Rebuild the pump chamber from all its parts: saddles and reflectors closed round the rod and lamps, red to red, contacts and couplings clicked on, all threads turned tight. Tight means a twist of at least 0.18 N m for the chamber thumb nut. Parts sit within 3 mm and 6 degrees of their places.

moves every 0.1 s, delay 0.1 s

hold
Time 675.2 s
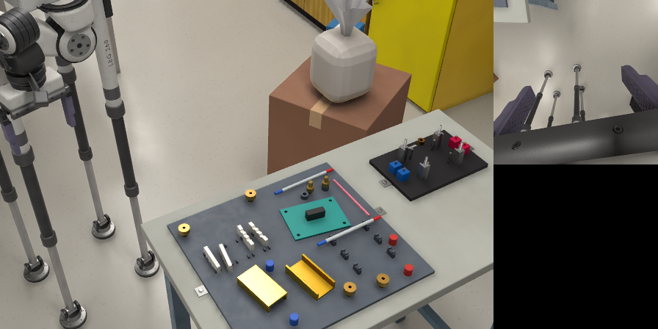C542 R400692482500600500429500430110e327660528

Re500505497
Re500512493
hold
Re500507496
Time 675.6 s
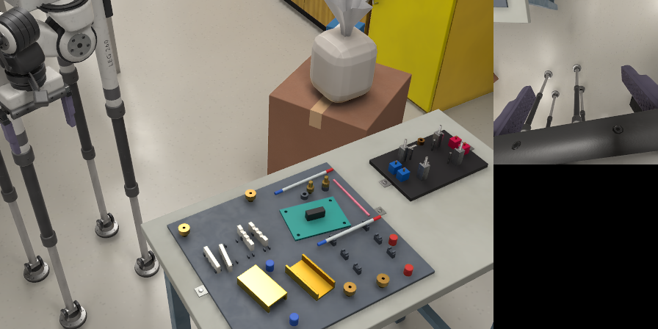C542 R400692482500600500429501430110e327663526

hold
hold
hold
B502502500
B507507500
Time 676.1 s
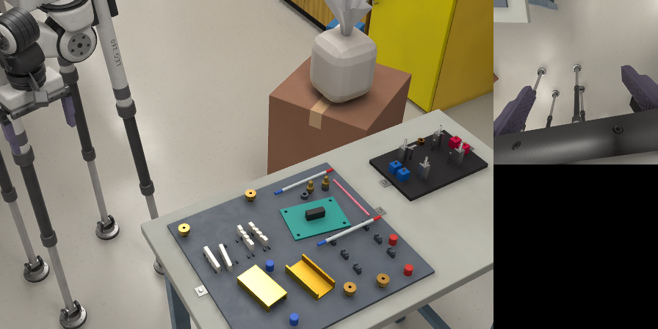C542 R400692482500600500429500430110e328664526

B514513500
B521520500
B527525500
B532530500
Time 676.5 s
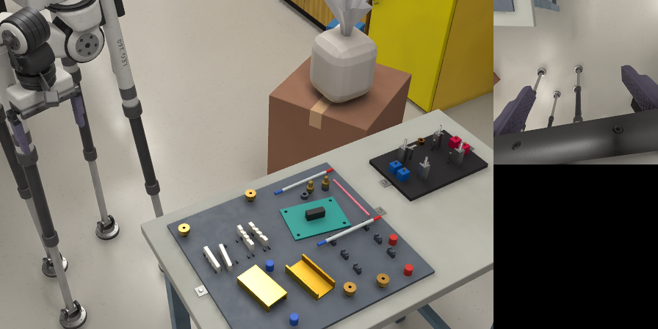C542 R408692481500600500429501430110e338664526

B536534500
B540538500
B543541500
B545543500
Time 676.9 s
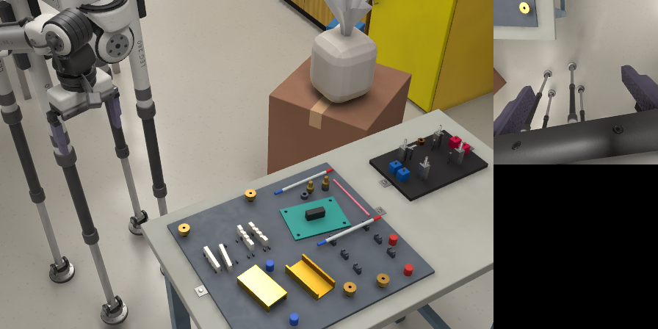C542 R429692481500600500429500430110e360664525

B546545500
B547545500
B546544500
B545542500
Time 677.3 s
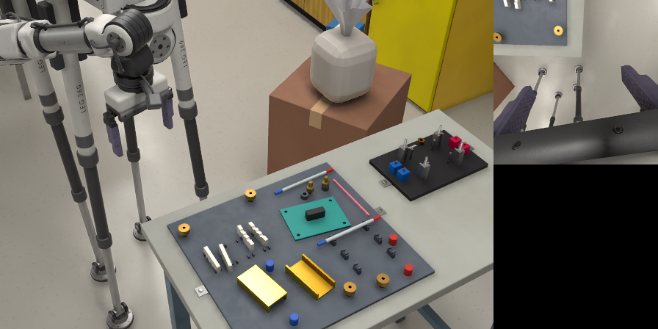C542 R455692480500600500429500430110e386664524

B542540500
B538536500
B534532501
B529528501
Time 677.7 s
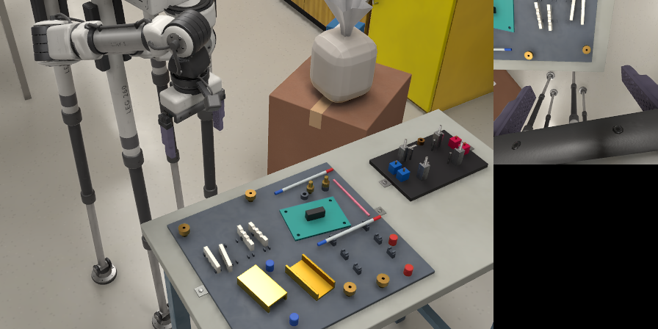C542 R479692479500600500429500430110e409664523

B524523500
B518517499
B512511500
B505505500
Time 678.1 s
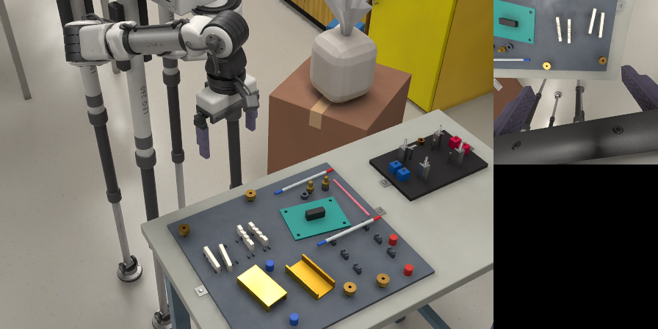C542 R492692479500600500429500430110e420664523

hold
hold
hold
hold
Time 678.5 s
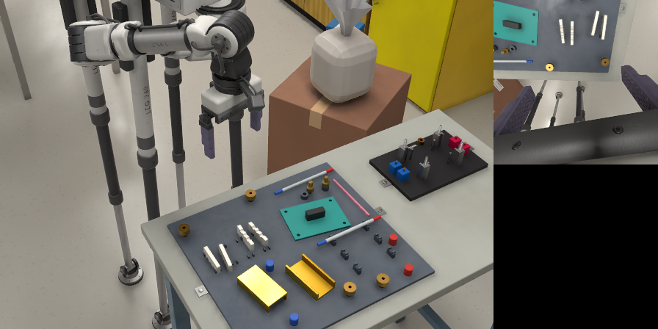C542 R492692479500600500429500430110e420664523

hold
hold
hold
R507509495500501500460
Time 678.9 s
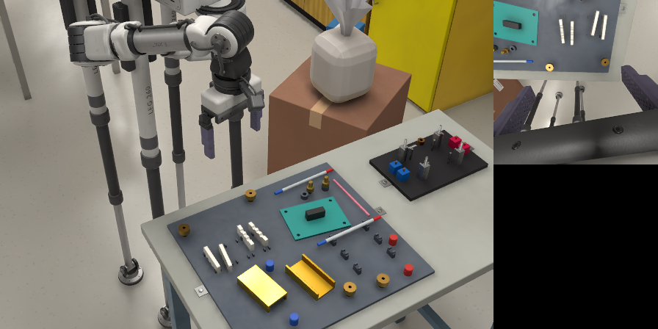C542 R492692479500600500429500430110e420664523

R514519489500501500460
R522529483500501500460
R526535480500501500500e517511480
R528538479500502500500e520512478
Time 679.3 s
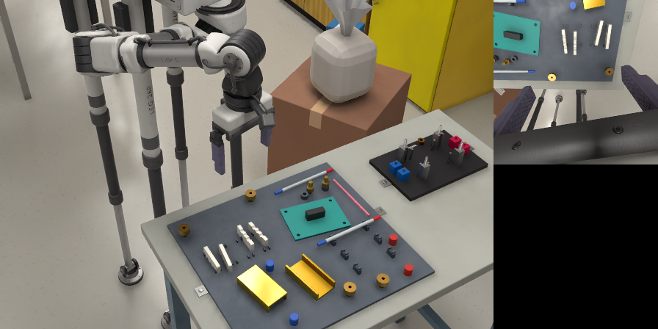C542 R500702473500600501428501431110e425668516

R528538478e521514478
R529539477499501500467e523516478
R529539477499501500500e524517479
R529539478499502500500e525517480
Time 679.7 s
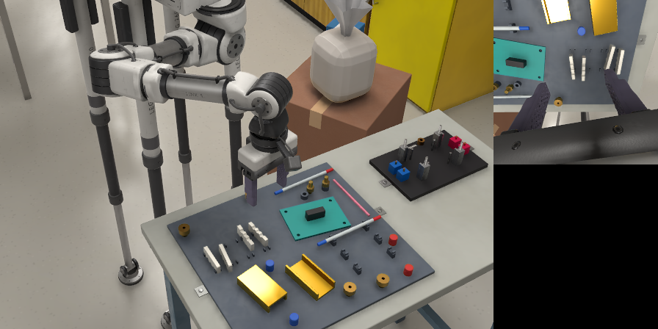C542 R512718464500600501426500432066e435674507

R529538478e526517481
R529538478500502500500e527519482
R529538478e529519483
R528539478499502500500e529519485
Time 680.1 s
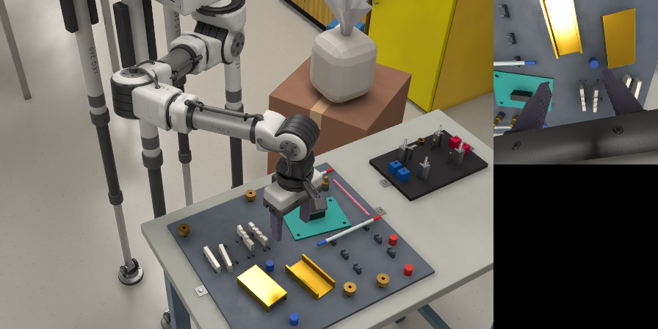C542 R523734455499600501425500434066e446681499

R526538480e528518487
R518532486
R510526492500501499500
R503515497
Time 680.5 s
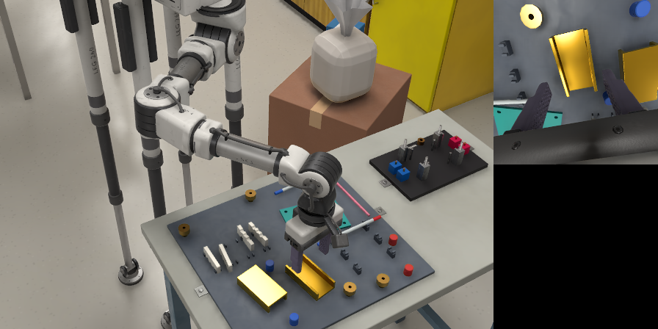C542 R531747449500600501423500436066e455688495

R501505499
hold
hold
hold
R499508499
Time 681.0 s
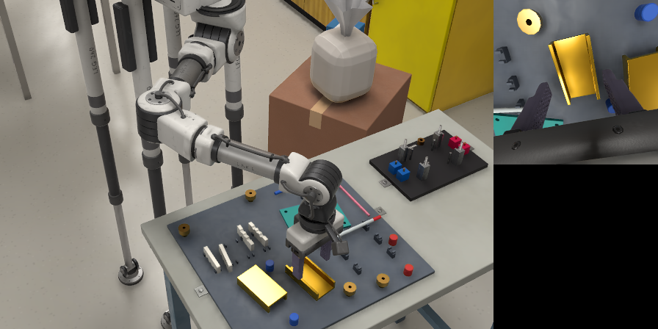C542 R532749448500600501423501436066e455689495

R499517499
R499522499
R500519499
R500511500
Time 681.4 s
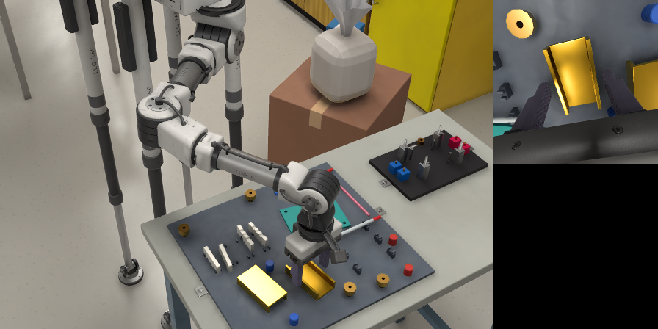C542 R531756448500600501423501436066e455693495

R500504500
hold
R500500500500500500460
R500500500500500500460
R500500500500500500460
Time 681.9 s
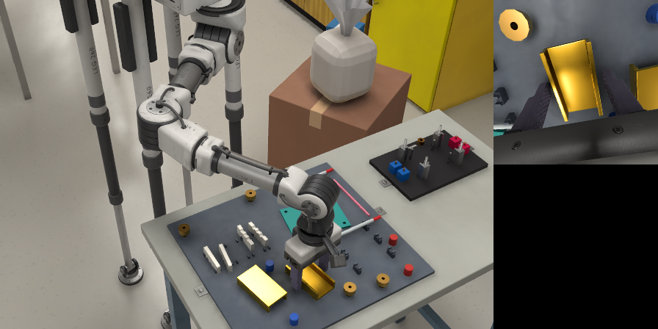C542 R531757448500600501423501436066e455694495

R500500500500500500460
R500500500500500500460
R500500500499500500490
R500500500500500500490
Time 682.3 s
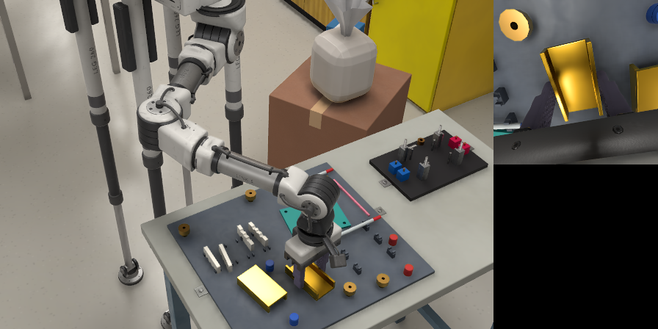C542 R531757448500600501423501436051e455694495

R500500500500500500490
hold
hold
hold
hold
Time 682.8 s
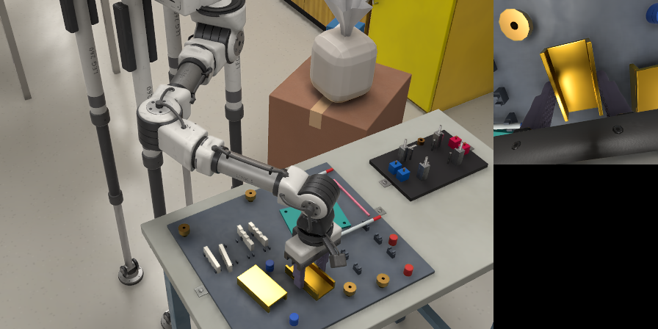C542 R531757448500600501423501436051e455694495

hold
R500486500e499489501
R501472501e501482500
R508461510500496500500e503479500
R518461520500491500500e505482500
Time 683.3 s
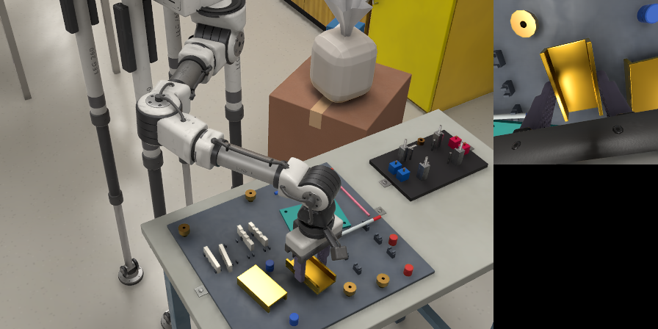C542 R532748449500600500424501435051e455688495

R529474532500486500500e512486498
R535487539500483500500e515491497
R538495544500481500500e518496496
R539495544500481500500e523498495
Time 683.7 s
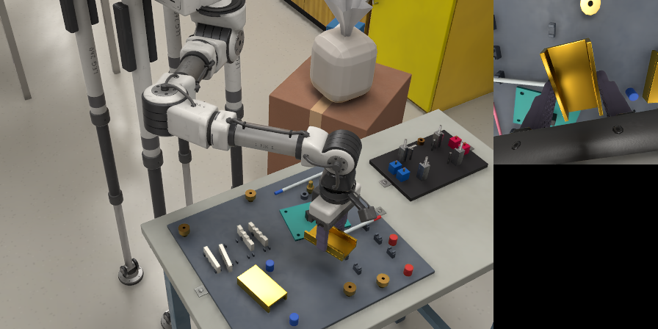C542 R545740464500600500441500419051e461684494

R539495544501481500500e526498495
R539496544501481500500e527497496
R538496544500481500500
R538495544500482500500
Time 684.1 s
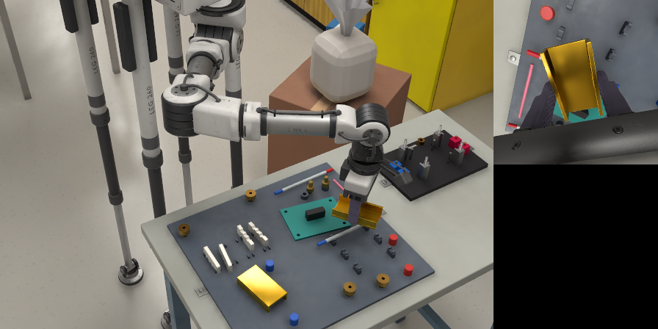C542 R561739482500600500465500406051e472683493

R539495544500482500500e536499498
R539495544500481500500e538496500
R539495544500481500500e541496502
R539495544501482500500e542497504
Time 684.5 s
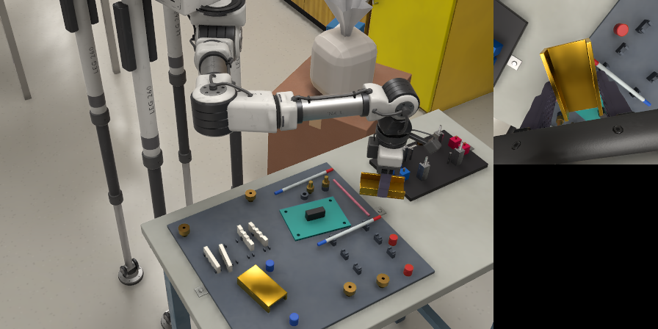C542 R577737500500600500491500400051e488682492

R539495543501482499500e543498506
R538496543500481499500e543500508
R538495544500481499500e545500511
R539495544500481500500e546498514
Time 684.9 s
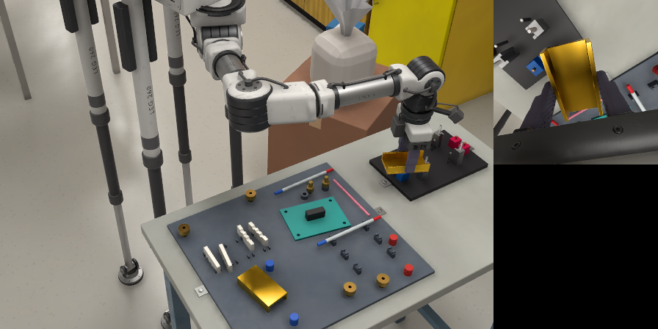C542 R593735518500600500517500401051e506682496

R539495544500481500500e546498517
R537497543500482500500e545500519
R533504538500483500500e540503519
R527511531500484499500e532507516
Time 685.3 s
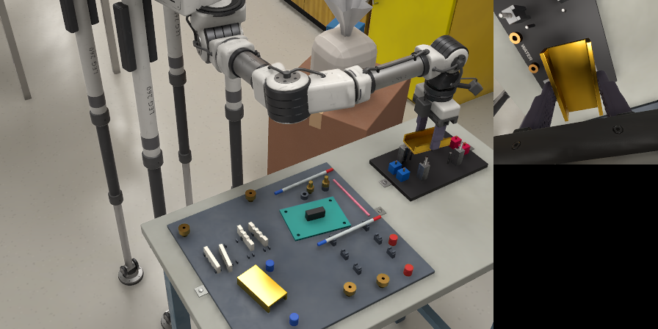C542 R608734535499600500542501409051e524682503

R516520519500490499500e518510509
R506523508
R501517501
R500507499500500500500
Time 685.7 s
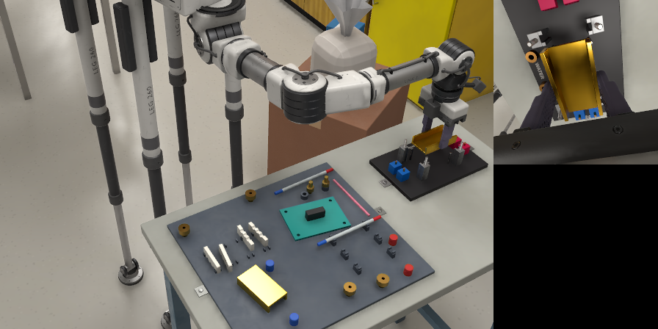C542 R612742540500600500550500413051e529686506

hold
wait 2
R500501500
R500503501
R500505501
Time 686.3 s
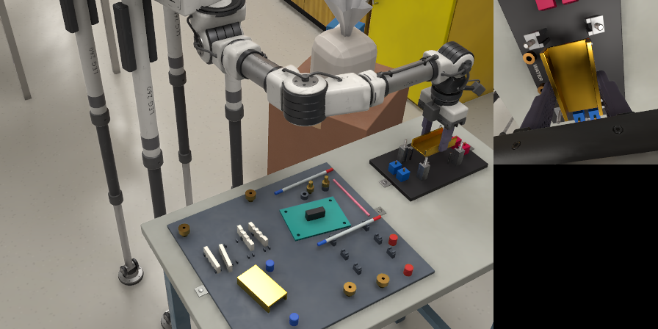C542 R612743540500600500550500413051e529686506

R500506500
R500506500
R500505500
R500505500
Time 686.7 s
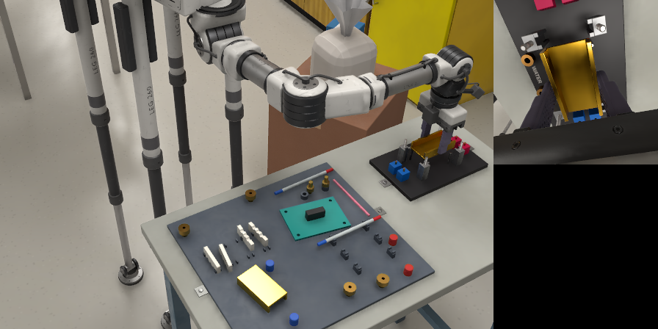C542 R612745540500600500550500413051e529688505

R500505500
R500506500
R500505500
R500505500
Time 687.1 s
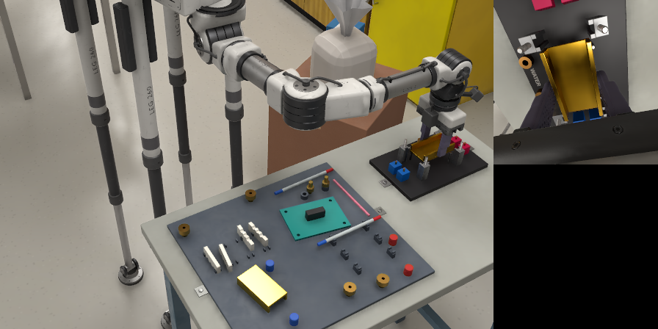C542 R612748540500600500550500413051e529689505

R500505500
R500506500
R500506500
R500505500
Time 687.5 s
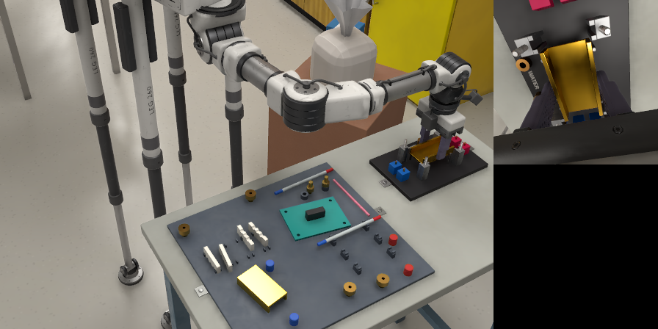C542 R612750540500600500550500413051e529691505

R500505500
R500505500
R500505500
R500505500
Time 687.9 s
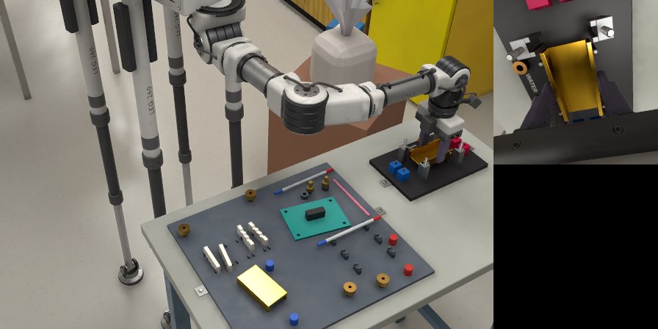C542 R612752540500600500550500413051e529692505

R500505500e500500500
R500505500e500500500
R500505500e500501500
R499506500e500501500
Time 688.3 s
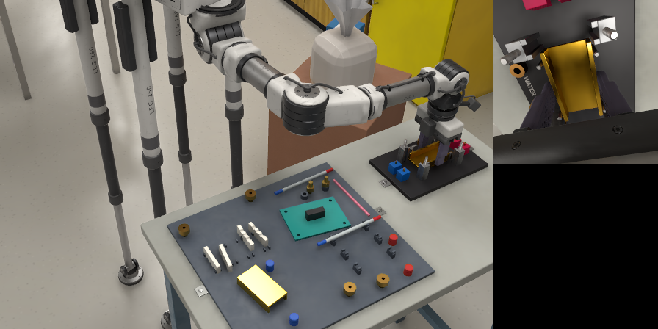C542 R612754540500600500550500413051e529692505

R500505500e500501500
R500503500
hold
hold
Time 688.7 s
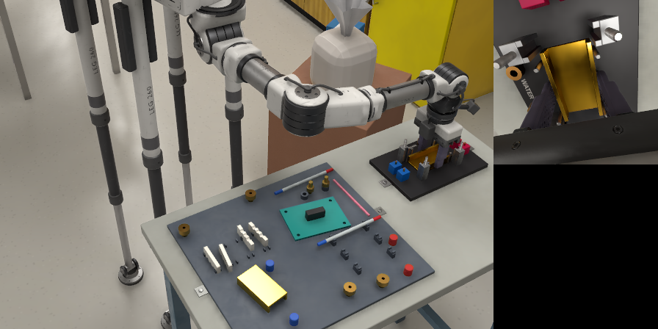C542 R612756540500600500550500413051e529693505

R500501500500500500510
R500501500500500500509
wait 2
R500498500
R500486500
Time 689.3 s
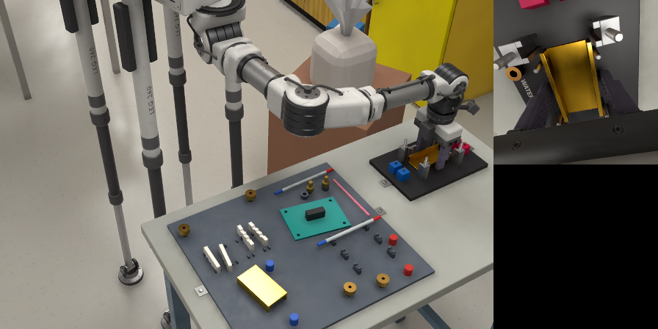C542 R612756540500600500550501413060e529693505

R500471500
R497457498500501500500
R491452495500503500462e491474497
R476465486500509500500e477480489
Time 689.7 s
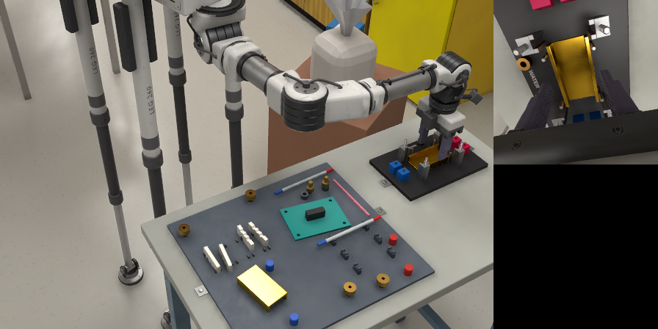C542 R611744539500600500549500413053e527686505

R461484476500515500500e460488481
R452499470501519500500e451497478
R450504469501519501500e448500480
R449505470500519501500e446501483
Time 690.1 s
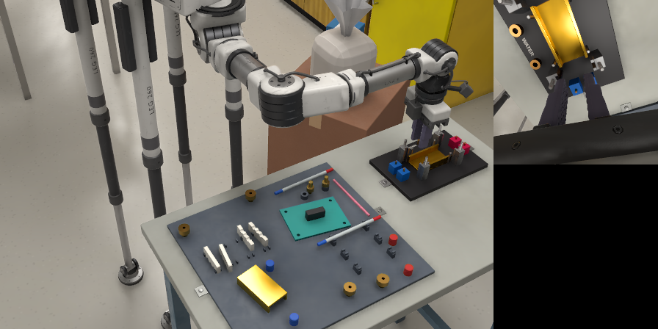C542 R596737530500600501530501404022e509683497

R449505470500519500500e445501487
R450505470500519500500e443502490
R450505470500519501500e444501494
R450505470500519501500e445501498
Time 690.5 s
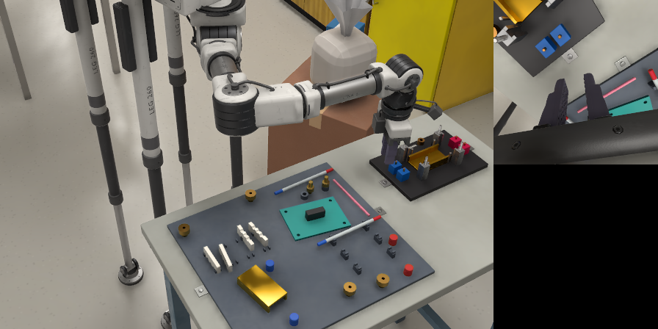C542 R575739518500600500503500400022e486683492

R450505470500519500500e445500502
R450505470500519500500e444502505
R450505470500519500500e446501509
R450505470500519501500
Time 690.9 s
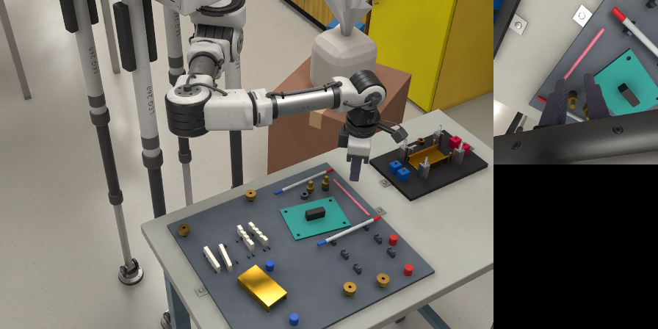C542 R555741506501600500476500403022e462684494

R450505470500519501500
R450505470500519501500e450503517
R450505470500519500500e452501520
R450505470500519500500e455501522
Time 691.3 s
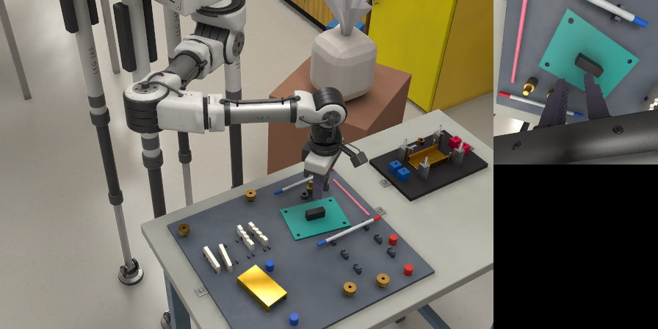C542 R534743493500600500451500413022e442685501

R450505470500519500500e461504522
R450505470500519501500e465503522
R452505471500519501500e470501521
R464511478500517500500
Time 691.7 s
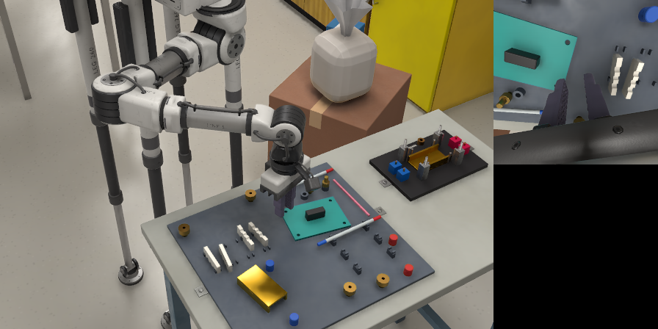C542 R514745481500600500429501429022e427686510

R478516487500513500500
R491513494500508500500
R497505498
hold
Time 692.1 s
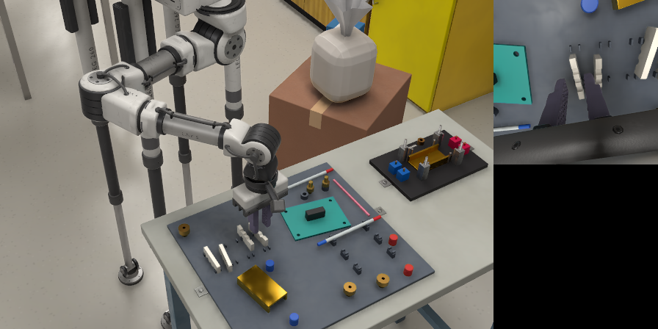C542 R506750476501600501419501442022e423689513

hold
R500507500
R500514500
R501517500
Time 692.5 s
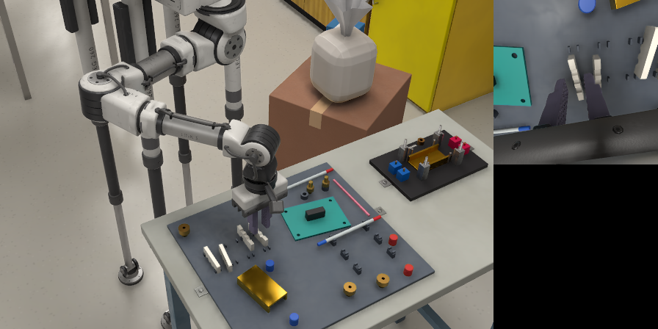C542 R505752476501600501419501442022e423690512

R501514500
R500509500
hold
hold
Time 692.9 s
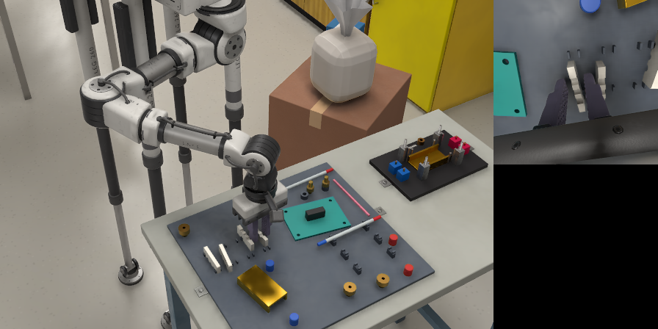C542 R506757476501600501419501442022e423693512

R500500500500500500478
hold
hold
hold
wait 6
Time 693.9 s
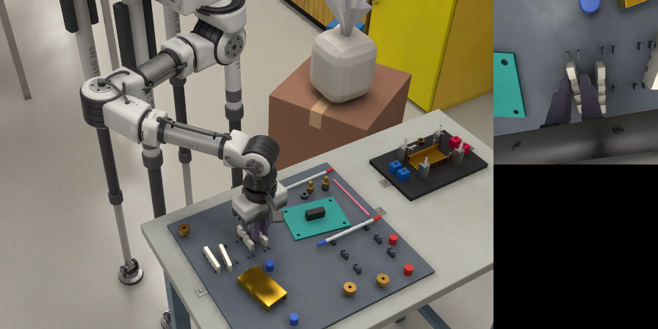C542 R506757476501600501419501442008e423693512

hold
hold
R500486500
R502473501e503483499
R509462505e506478497
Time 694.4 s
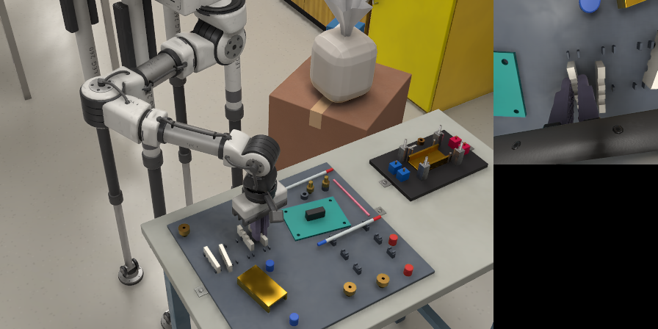C542 R506753476501600500419501442007e423690512

R519462512e512478493
R533473519e522484486
R543487525500501500500e529489481
R548495528e536494478
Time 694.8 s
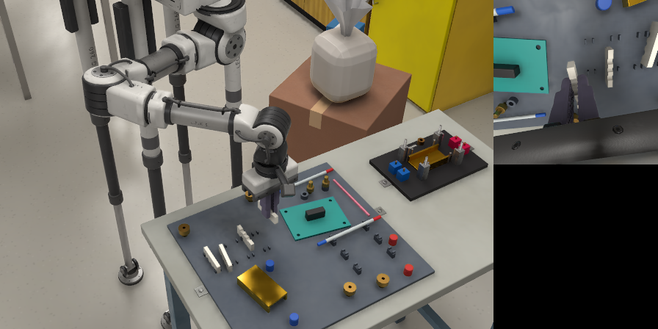C542 R515741482500600500419500442007e431683507

R549497528500501500500e539495478
R549497528500501500500e542495479
R549496528e544494481
R549496528500501499500e546493484
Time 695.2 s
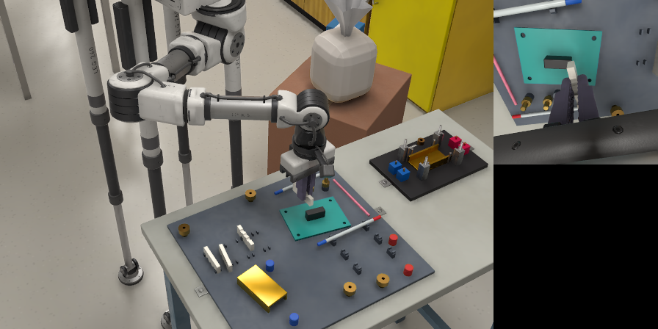C542 R535739493500600500418500443007e448680499

R549496528500502499500
R548497528
R548496529500501500500
R549496528e554494494
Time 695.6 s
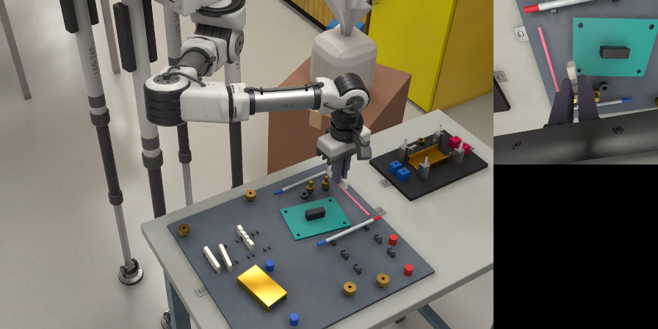C542 R555738505500600500417500445007e468679494

R549496528500501500500e554494497
R548497528e552496500
R548497528500501499500e553497504
R549496528500501499500e552497507
